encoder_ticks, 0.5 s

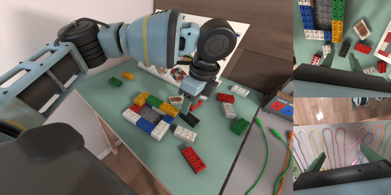R joints 150 80 -90 120 -72 111 -136, 380 -400 155, -1 -1 -100, 1 100 -1, 110. L joints 131 25 -87 96 98 -96 -30, 513 87 77, -1 1 -100, 98 -20 -1, 45. Torso joints 325. Base. Head 35 44. Camera 208 47 379, 59 41 -69, 57 -82 0
3749,2957,1028,3418,1231,3312,503,110,3534,2332,1055,3139,3163,957,1705,45,325,0,0,2048,2442,2547

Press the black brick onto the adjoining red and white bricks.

3751,2957,1029,3417,1233,3314,503,110,3502,2285,1037,3109,3128,990,1649,45,324,0,0,2048,2442,2548
